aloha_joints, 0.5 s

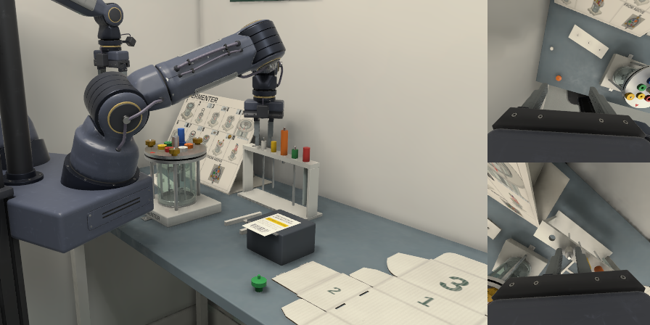R joints 30 59 49 69 -63 78 4, 591 -268 940, 0 0 -100, 36 -93 0, 25. L joints -18 23 -9 96 -18 66 10, 462 185 1072, 0 0 -100, -13 -99 0, 82. Torso joints 567. Base. Camera -710 -932 1290, 84 47 -27, 49 -87 0
[-0.307, 0.405, -0.153, 1.669, -0.316, 1.146, 0.173, 0.74, 0.519, 1.032, 0.862, 1.209, -1.102, 1.355, 0.069, 0.23, 0.567, 0.000, 0.000, 0.000]

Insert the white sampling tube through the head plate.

[-0.307, 0.404, -0.153, 1.668, -0.316, 1.148, 0.172, 0.74, 0.523, 1.038, 0.868, 1.209, -1.109, 1.354, 0.070, 0.00, 0.566, 0.000, 0.000, 0.000]
